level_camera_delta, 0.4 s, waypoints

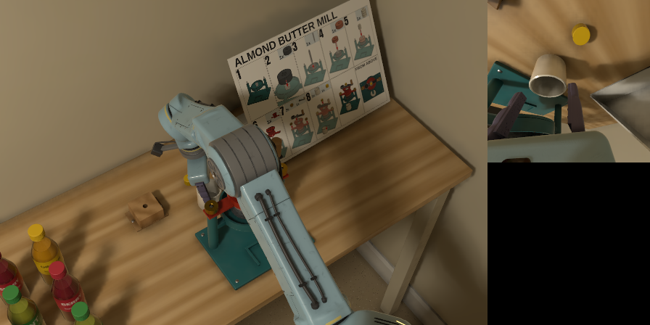R -80 1186 906, 20 98 2, -7 -1 100, 69. Base. Camera 2062, 1 79 62, 100 -1 0

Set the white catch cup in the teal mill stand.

R506524497500500500495 B500501500
